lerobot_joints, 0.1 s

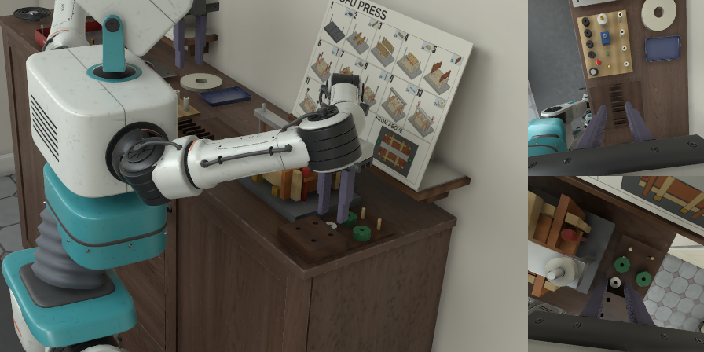R joints 120 45 -115 106 -71 82 -144, 440 -212 45, 0 0 -100, 34 -94 0, 36. L joints 138 64 -108 107 -63 109 -41, 371 331 184, 0 0 -100, 100 10 0, 41. Torso joints 356. Base. Camera -438 -1458 913, 44 77 -46, 88 -48 5
{"right_j1.pos": 119.9, "right_j2.pos": 44.7, "right_j3.pos": -114.6, "right_j4.pos": 106.3, "right_j5.pos": -70.7, "right_j6.pos": 82.2, "right_j7.pos": -144.4, "right_grip.pos": 28, "left_j1.pos": 137.8, "left_j2.pos": 64.5, "left_j3.pos": -107.9, "left_j4.pos": 106.8, "left_j5.pos": -62.7, "left_j6.pos": 108.7, "left_j7.pos": -40.7, "left_grip.pos": 32, "t1.pos": 355.8, "forward.pos": 0.0, "left.pos": 0.0, "turn_left.pos": 0.0}

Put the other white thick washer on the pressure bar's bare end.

{"right_j1.pos": 119.2, "right_j2.pos": 44.6, "right_j3.pos": -114.8, "right_j4.pos": 106.4, "right_j5.pos": -71.4, "right_j6.pos": 81.5, "right_j7.pos": -144.2, "right_grip.pos": 28, "left_j1.pos": 137.8, "left_j2.pos": 64.4, "left_j3.pos": -107.9, "left_j4.pos": 106.8, "left_j5.pos": -62.7, "left_j6.pos": 108.7, "left_j7.pos": -40.8, "left_grip.pos": 32, "t1.pos": 355.7, "forward.pos": -0.2, "left.pos": 0.1, "turn_left.pos": 0.0}
